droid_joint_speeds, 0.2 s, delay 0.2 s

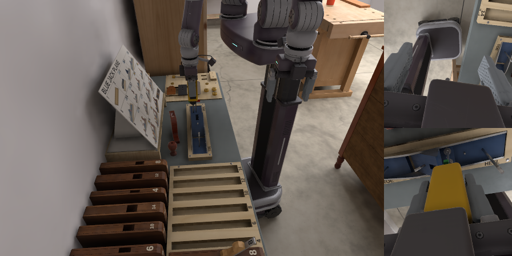R joints -44 38 32 88 1 23 55, 340 86 185, -1 0 -100, -20 -98 1, 46. L joints 75 6 23 127 1 25 -1, 131 444 322, 0 -1 -100, 96 -28 1, 94. Torso joints 932. Base. Camera 543 998 716, -16 -77 -62, -97 24 -5

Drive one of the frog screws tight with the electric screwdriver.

[0.00, 0.02, 0.00, -0.01, 0.00, -0.01, 0.00, 0.61, 0.00, 0.00, 0.00, 0.00, 0.00, 0.00, 0.00, 0.00, 0.000, 0.000, 0.000, 0.00]
